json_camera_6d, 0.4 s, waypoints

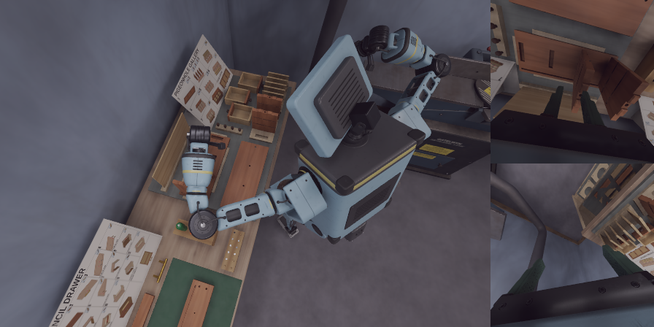R 475 -481 1120, -21 2 98, -84 51 -19, 110. L -197 -35 1039, -17 32 93, -28 89 -35, 34. Base. Camera 1182, -3 -38 -92
{"right": {"position": [0.475, -0.481, 1.120], "rotation": [0.498, 0.863, 0.089, -0.842, 0.505, -0.187], "gripper": 0.110}, "left": {"position": [-0.197, -0.035, 1.039], "rotation": [0.946, 0.319, 0.062, -0.278, 0.893, -0.354], "gripper": 0.034}, "base": [0.000, 0.000, 0.000]}

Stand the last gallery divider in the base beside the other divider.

{"right": {"position": [0.475, -0.482, 1.120], "rotation": [0.498, 0.863, 0.089, -0.842, 0.505, -0.188], "gripper": 0.110}, "left": {"position": [-0.095, -0.132, 1.071], "rotation": [0.946, 0.318, 0.061, -0.277, 0.892, -0.357], "gripper": 0.034}, "base": [0.000, 0.000, 0.000]}
